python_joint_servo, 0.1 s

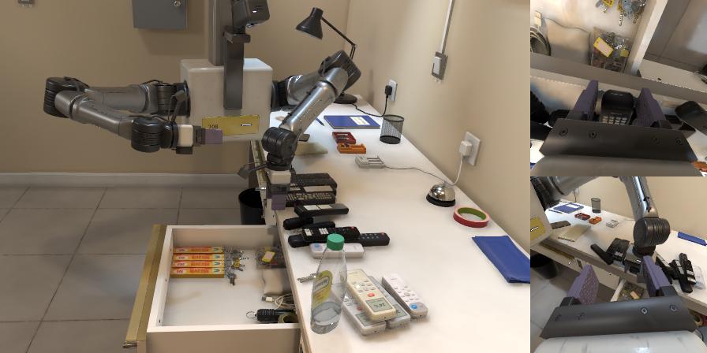R joints 112 55 -113 101 5 57 -109, 490 -161 370, -18 97 -16, 93 22 29, 70. L joints 118 7 -130 88 125 -60 142, 544 14 187, 0 0 -100, -99 16 0, 60. Torso joints 119. Camera 1651 -418 793, -86 31 -41, 31 95 5
right.servo_j([1.962, 0.969, -1.973, 1.771, 0.086, 1.001, -1.902])
right.gripper.move(0.070)
left.servo_j([2.063, 0.119, -2.269, 1.527, 2.174, -1.044, 2.473])
left.gripper.move(0.060)
torso.move(0.119)

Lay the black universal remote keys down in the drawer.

left.gripper.move(0.020)
